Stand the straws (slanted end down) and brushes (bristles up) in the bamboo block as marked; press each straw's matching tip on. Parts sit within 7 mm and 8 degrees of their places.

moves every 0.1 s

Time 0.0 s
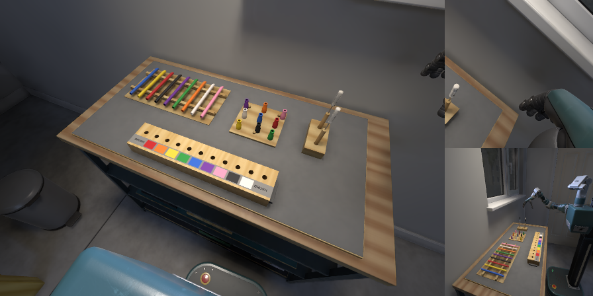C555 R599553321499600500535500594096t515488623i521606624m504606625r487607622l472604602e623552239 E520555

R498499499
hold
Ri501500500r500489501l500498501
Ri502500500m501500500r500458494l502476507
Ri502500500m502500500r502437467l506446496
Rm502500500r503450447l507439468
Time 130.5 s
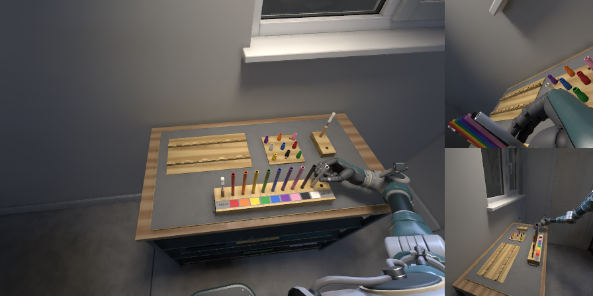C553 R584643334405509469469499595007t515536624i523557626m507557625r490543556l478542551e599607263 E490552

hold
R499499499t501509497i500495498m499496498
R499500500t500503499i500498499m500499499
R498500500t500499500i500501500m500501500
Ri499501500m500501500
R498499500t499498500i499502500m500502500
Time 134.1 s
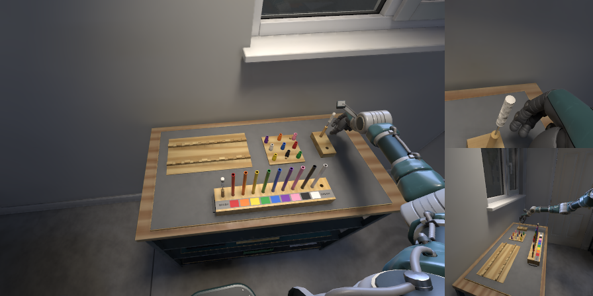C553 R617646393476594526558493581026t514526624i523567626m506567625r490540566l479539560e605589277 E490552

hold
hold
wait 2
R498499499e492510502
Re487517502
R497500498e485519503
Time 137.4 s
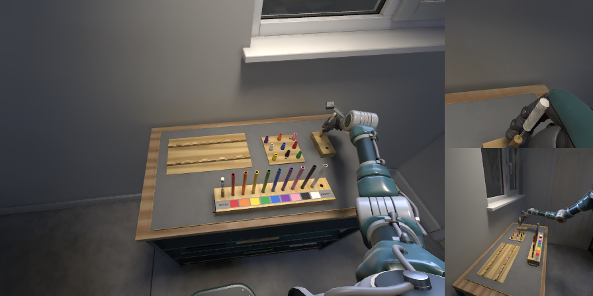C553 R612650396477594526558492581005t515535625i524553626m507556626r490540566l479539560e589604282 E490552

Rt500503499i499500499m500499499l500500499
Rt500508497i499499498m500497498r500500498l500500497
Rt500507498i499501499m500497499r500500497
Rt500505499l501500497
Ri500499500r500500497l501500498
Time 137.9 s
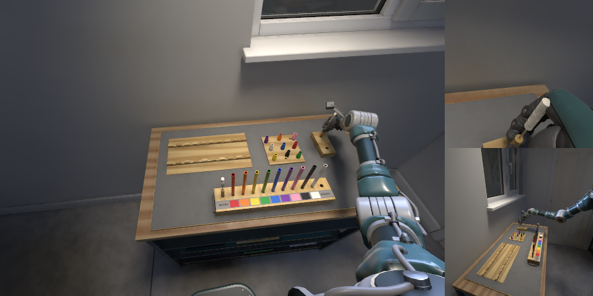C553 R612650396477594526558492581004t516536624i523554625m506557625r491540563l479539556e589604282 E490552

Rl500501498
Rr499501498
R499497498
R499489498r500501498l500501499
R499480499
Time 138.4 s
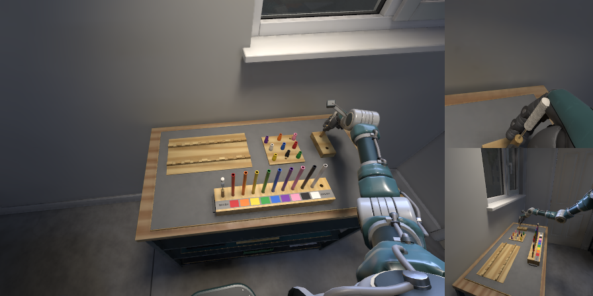C553 R612647396477594526558492581004t516536624i524554625m506557625r490541560l478541554e589604282 E490552

R499473498t499505498m500496498
R498470495500498500500l500500499
R494472483500493500500
R490475470500487500500
R488481461500483500500t500506499i499498500r499501499
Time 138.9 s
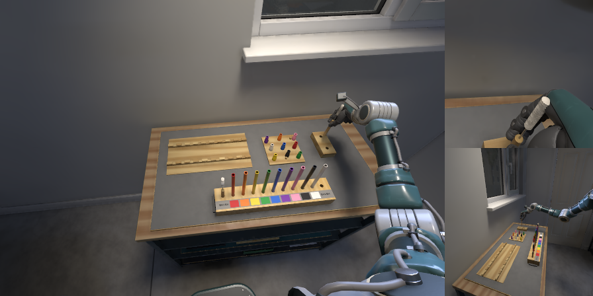C553 R610634388475594523547491588004t515536624i524553625m506556625r490541559l478541553e596603275 E490552

R487487458500481500500t500506498
R486493456499481499500i499498499l500500499
R486495456499481499500r500500499
R485497457500480500500
R486499457500480500500
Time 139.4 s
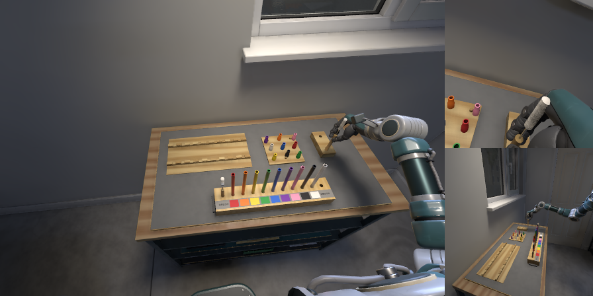C553 R603630365471595514515490598004t515536624i523553625m506556625r490542558l478541552e606602255 E490552

R486501456500481500500
R486503456499481500500
R486505456499481500500
R486506458500481500500
R487507462500483500500
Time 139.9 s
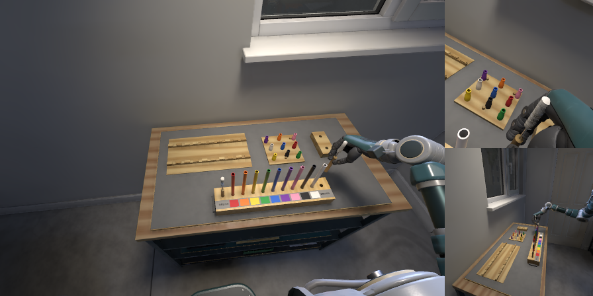C553 R596633343470595504481490598004t515536624i523553625m506556625r490542558l478541552e608602239 E490552

R489508467499485499500
R492511477499490500500
R495512487500494500500
R498508494
hold
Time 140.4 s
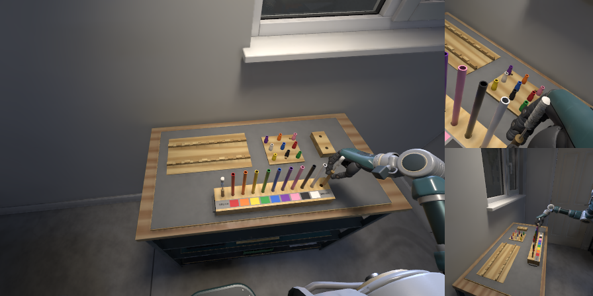C553 R594638334471596500469490594004t515536624i523553625m506556625r490542558l478541552e607603232 E490552

hold
hold
R498501499500498501500
R498502499501495501500
R499503499502494501500
R499503499502495501500
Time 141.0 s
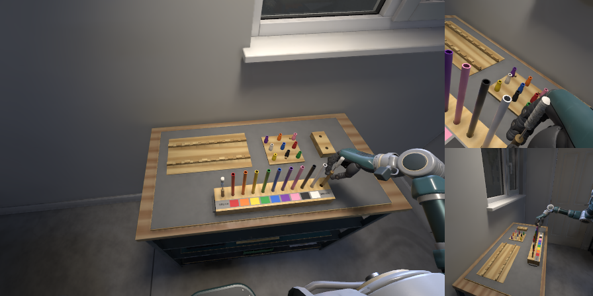C553 R593639334470595500463489592004t515536624i523553625m506556625r490542558l478541552e607604233 E490552

R498504498501496501500
R498504498501496501500t499506499i500499500
R499505499
R499505499
hold
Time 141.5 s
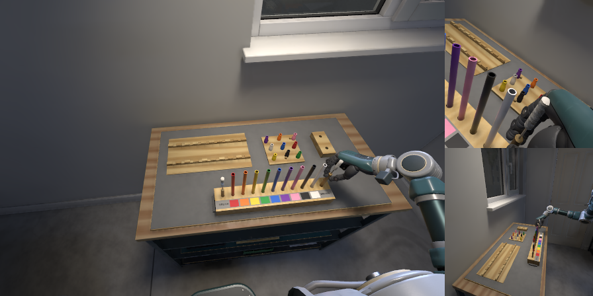C553 R593641334468595499459487590004t515536624i524554625m506557625r490542558l478541552e606605234 E490552

R499500499
hold
hold
R499503499500501500500
R499507499499502501500
R499512499
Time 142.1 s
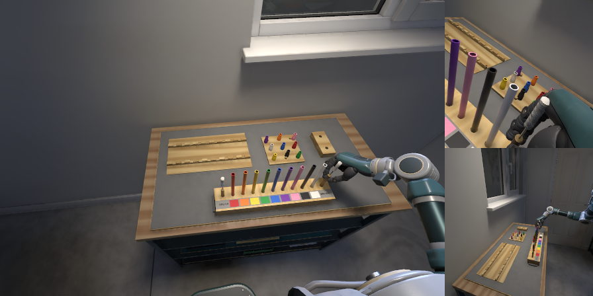C553 R593644334468595499460487591004t515537624i524554625m506557625r490542558l478541552e605605234 E490552

R499515499
R499515499
R499511499
R499506499
hold
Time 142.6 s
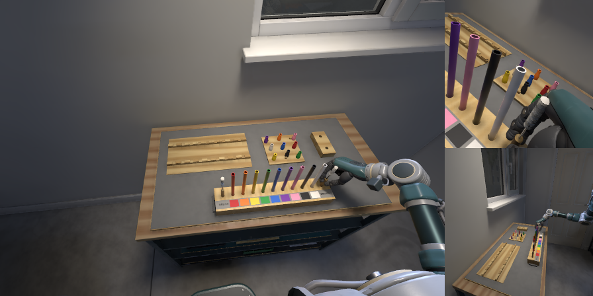C553 R593650334468595499461488591004t515537624i524554625m506557625r490542558l478541552e603607234 E490552

hold
hold
R500499499t499503499i500499500m500498499
Rt500501500i500499500m500499500
R501500500t500499500i500501500m500501500
R501500500t500498500i500502500m500502500
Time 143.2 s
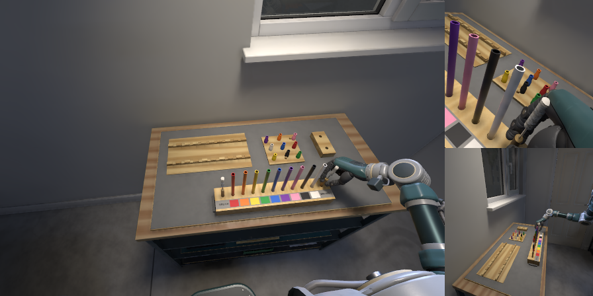C553 R594650334468595499461488591006t515535625i524554625m506558625r490542558l478541552e603607234 E490552

R501500499t500498500i500503500m500503500
R502499499t500497500i500504500m500503500
R509494501t500493500i500510500m500507500r500499502l501499502
R515489505501499499500t500494500i500510500r500497503l501498503
R507487519502493497500i500508500r500499506l501499505
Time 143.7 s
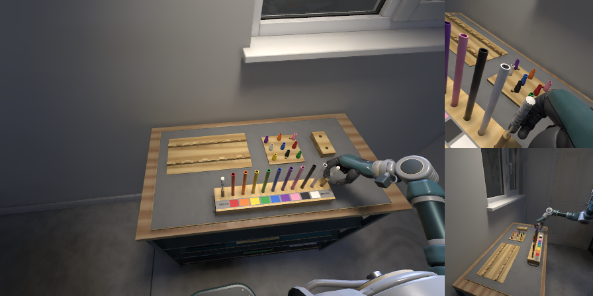C553 R598647336469595499459487590022t515528625i524565625m506565625r490540560l479539555e605606236 E490552

R492488534503487495500i500503500
R478490542503484494500i499500500l500500503
R469494541503484493500i500499500r500500502
R464497537504483493500i500499500r500500502l500500502
R461498535504483494500
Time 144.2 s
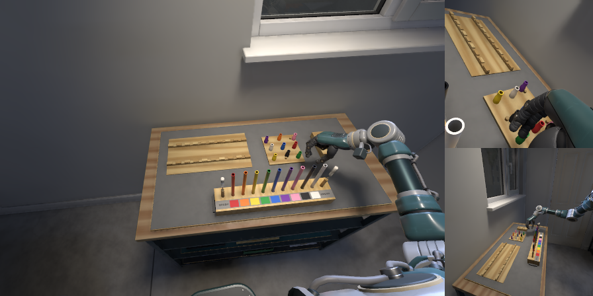C553 R586644355479598497435489575024t515528625i524566626m506566625r490540565l478539559e604603259 E490552

R460501533504483494500r500500501
R458503532504483493500
R458506532504483493500
R459508531504484494500
R464510527504485495500
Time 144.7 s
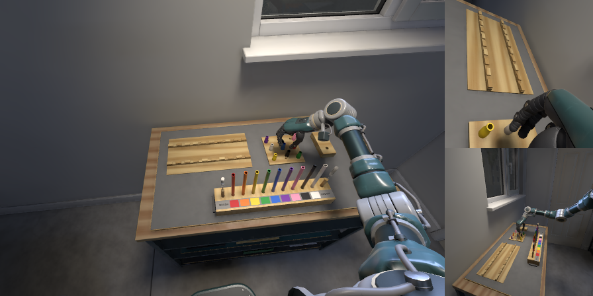C553 R562648375493600499412494548023t515528625i524566625m506566625r490541566l478539560e590602283 E490552

R470510523503487495500
R478507517503491496500
R484505511502494498500
R492502505501497499500
hold
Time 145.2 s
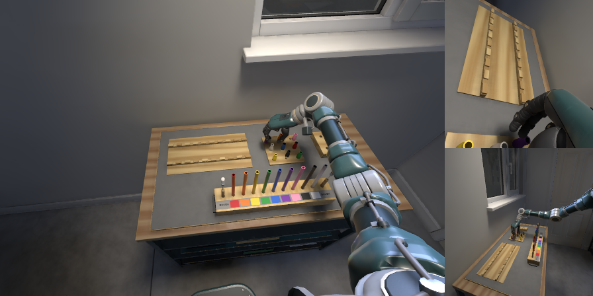C553 R554651382498600501407498536023t515528625i524566625m506566625r490541566l478539560e580600294 E490552

hold
hold
R500506498
R500512498
R499515498
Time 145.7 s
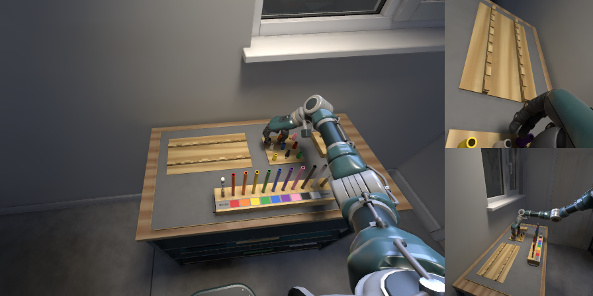C553 R554655382498600501407498536023t515528625i524566625m506566625r490541566l478539560e579600294 E490552

R499515498
R499513498
R499510499
hold
hold
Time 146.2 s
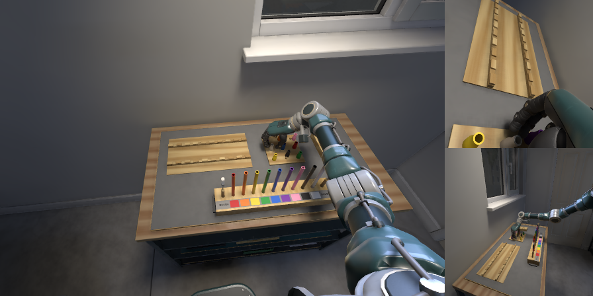C553 R554660382498600501407498536023t515528625i524566625m506566625r490541566l478539560e577601295 E490552

R499499498
hold
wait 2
Rt500506500i500495500m500495500
hold
Ri500494500m500495500
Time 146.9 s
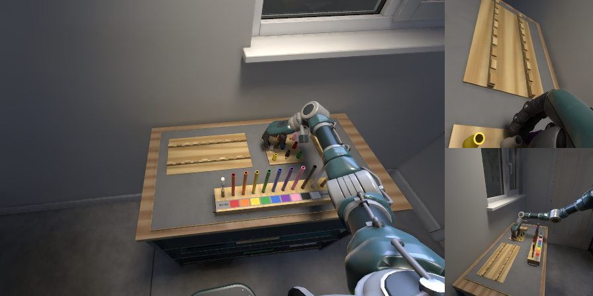C553 R554661382498600501407498536016t515532625i524562626m506562625r490541566l478539560e577601295 E490552

Rt500505500i500494500m500495500
Rt500505500i500494500m500495500
Rt500505500i500494500m500494500
Rt500501500i500495500m500497500
Rt500505498i499497499m500498499
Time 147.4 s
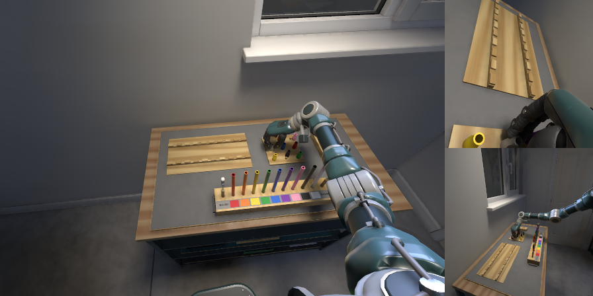C553 R554660382498600501407498536006t515535625i524556626m507557626r490541566l478539560e577601295 E490552

Rt501511496i499497498m499496497r500500497l501500498
Rt501515495i498496498m499495497
Rt501513496i499495498r500500497l501500497
Ri499493497m500493497r500500497l501500497
hold
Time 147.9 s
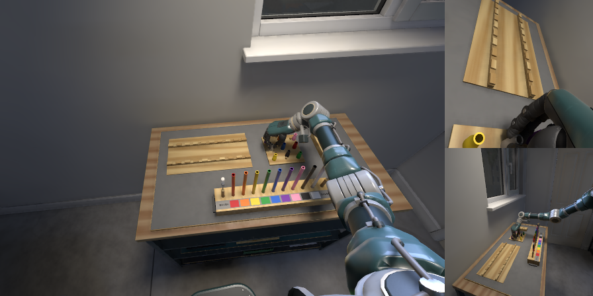C553 R554661382498600501407498536004t515538624i524555626m506557625r490540562l479539556e577601295 E490552

Rr500500497l500500498
Ri498495498r500500497l500500498
R499494498
R499484498r500501497l500501498
R502473494
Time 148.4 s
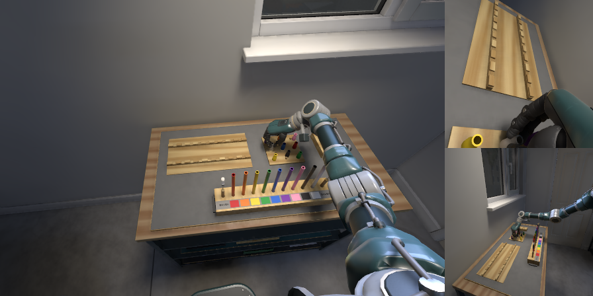C553 R554658382498600501407498536004t515537624i524555625m506557625r490540558l479540553e578601294 E490552

R507465487500502500500
R511462479i499494498r500501499l500501499
R514462473500503501500
R516464469500503501500
R518465467499503501500r499501499l500501499
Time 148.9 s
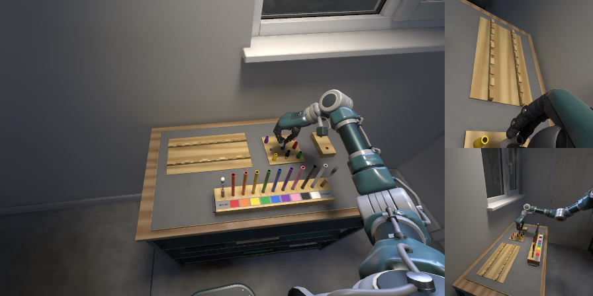C553 R561638371497600502408497540004t515537624i524555625m506557625r490542557l478541552e592601283 E490552

R518467466499503501500
R518468466499504501500
R519470465499504501500
R520471464500503501500
R520473463500503501500
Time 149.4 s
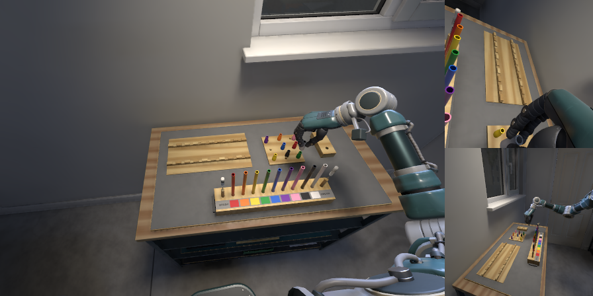C553 R570623355496600502411495545004t515537624i524555625m506557625r490542556l478542551e607596266 E490552

R520475462499504501500
R519480464499504501500
R517484468499503501500
R513492475499502500500
R509501484499501500500
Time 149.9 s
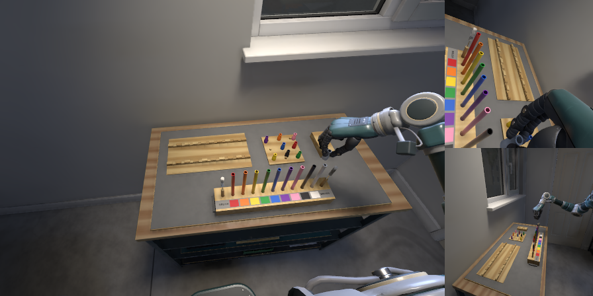C553 R582612336494600502414494551004t515537624i524555625m506557625r490542556l478542551e613593250 E490552

R505505491499501500500
R501503496
hold
hold
hold
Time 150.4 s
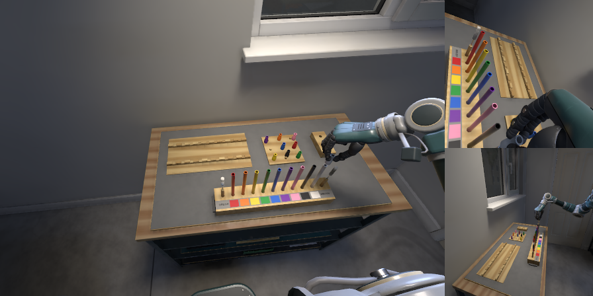C553 R583614334494600501415495552004t515537624i524555625m506557625r490542556l478542551e613594247 E490552

R499502497504500501500
R500504496508500502500
R501506494511500503500
R501506494513500504500
R501506494512500504500
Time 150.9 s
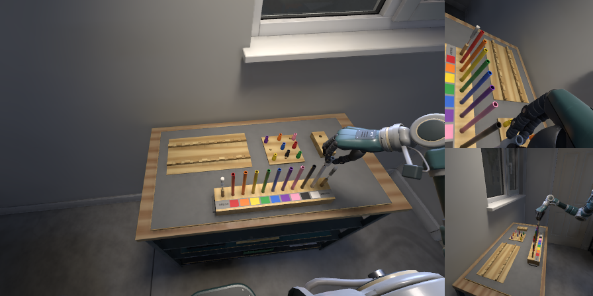C553 R584616333490598516416483551004t515537624i524555625m506557625r490542556l478542551e608602240 E490552

R501505495509500502500
R500505498505500501500
R499504500
R498503501499500500500
R497501502497500498500
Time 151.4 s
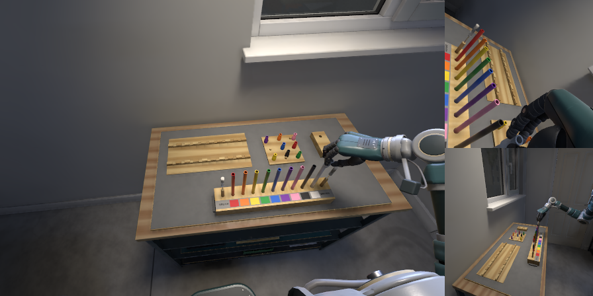C553 R584619332488596524416477550004t515537624i524555625m506557625r490542556l478542551e605606237 E490552

R497499503494500496500
R497499504491500495500
R497500504490500495500
R497500504490501496500
R497500502492500496500
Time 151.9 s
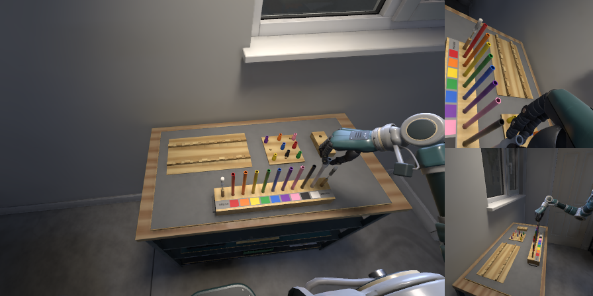C553 R583619334495600509415491552004t515537624i524555625m506557625r490542556l478542551e610599244 E490552

R498501501494500497500
hold
hold
hold
R499502498501500499500
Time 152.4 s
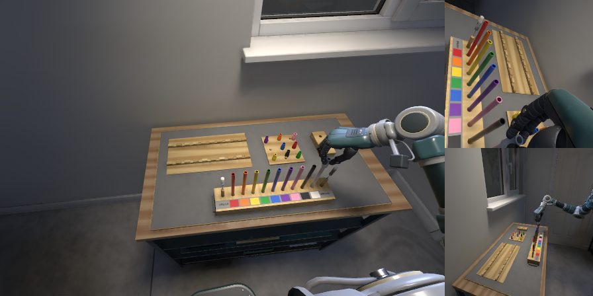C553 R583619334498600503415496552004t515537624i524555625m506557625r490542556l478542551e612596246 E490552

R499504498502500499500
R499506498
R499507498
hold
R500504498500500499500
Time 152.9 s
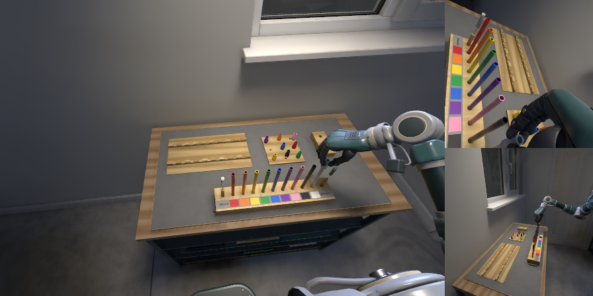C553 R583621334498600505415496552003t515538624i524555625m506557625r490542556l478542551e611598245 E490552

R500504499
hold
Rt500509497i499496498m500494497
R499503499t500503499i500499499m500498499
R499502499t500499500i500501500m500501500
Rt500499500i500501500m500502500
Rt500498500i500502500m500502500
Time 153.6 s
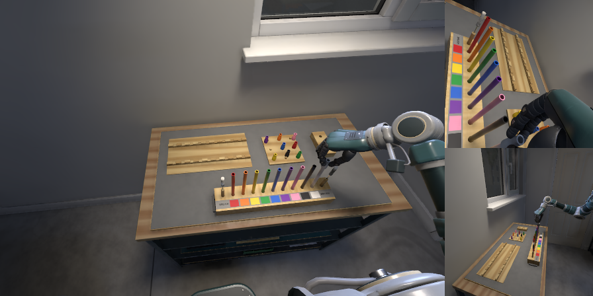C553 R583622334499600505415497552007t515536624i524556625m506558625r490542556l478542551e611598245 E490552

Rt500498500i500503500m500502500
Rt500495500i500507500m500506500r500499502l500499501
R498497499t500493500i500509500m500507500r501497503l500500503
R497495500m500505500r500498506l500499504
R497490500t500497500i499503501l501498506
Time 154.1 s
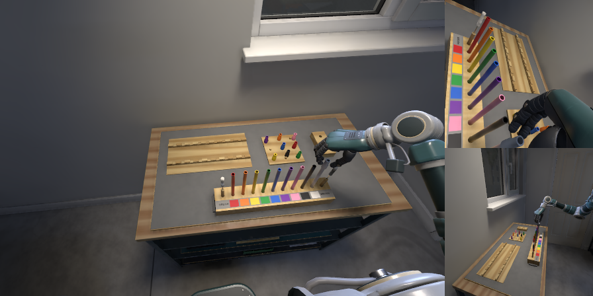C553 R582621334499600505415497552022t515529624i524565625m506565625r490540559l478541554e611597245 E490552

R498485500r500500503
R498478502r500500502l501500502
R497477506r500500502l500500502
R493493520r500500502
R489514534499500500500r500500502
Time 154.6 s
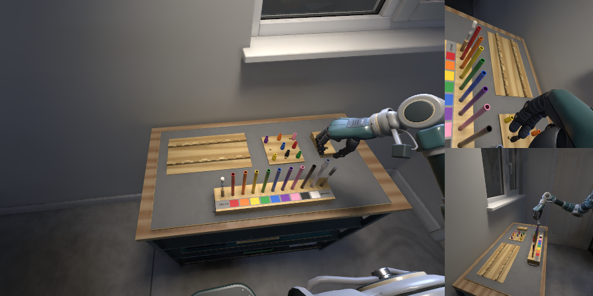C553 R581613339499600505415497552023t515528624i523566626m506566625r490540564l478540559e613593252 E490552

R488528540r500500502l501499501
R488533539500500501500
R488536536500500501500
R489538534
R489540532500500500500
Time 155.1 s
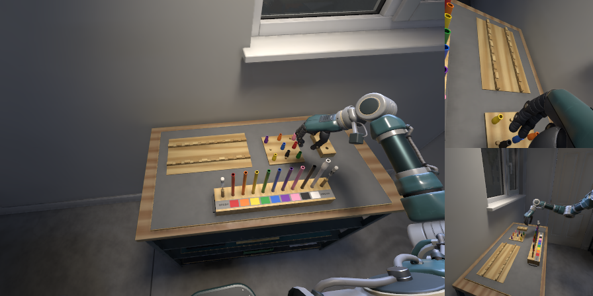C553 R575631359498600503415497552023t515528624i523566626m506566625r490540566l479539560e605597268 E490552

R490540529
R491537525
R493532521
R494524515
R496516509
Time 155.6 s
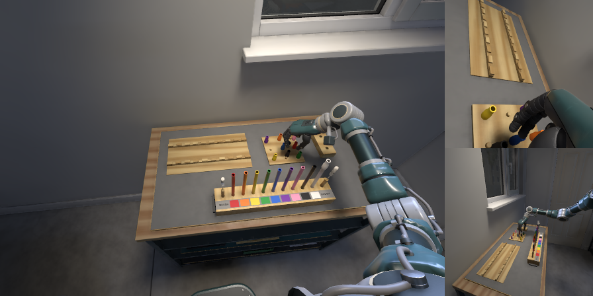C553 R571649372498600502415497552023t515528624i523566626m506566625r490540566l479539560e593602280 E490552

R497507503500500500500
hold
R499499499
hold
R500500499
R500505499
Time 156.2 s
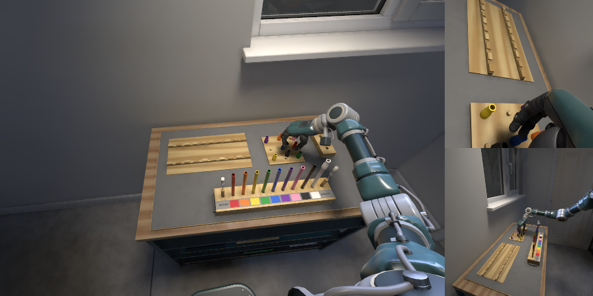C553 R570652374498600502415497552023t515528624i523566626m506566625r490540566l479539560e591602281 E490552

R499511499
R498515498
R499515498
R499513498
R499510499
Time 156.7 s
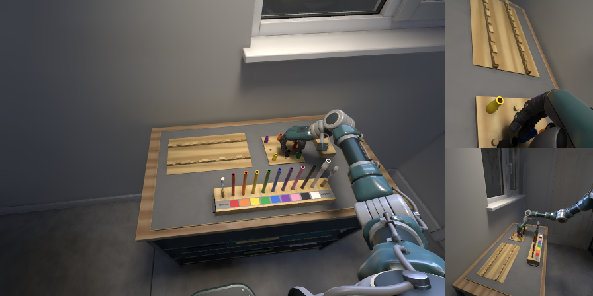C553 R570659374498600502415497552023t515528624i523566626m506566625r490540566l479539560e589604282 E490552

R499505499
hold
hold
Rt500503500i500496500m500497500
Rt500505500i500494500m500495500
Rt500505500i500493500m500495500
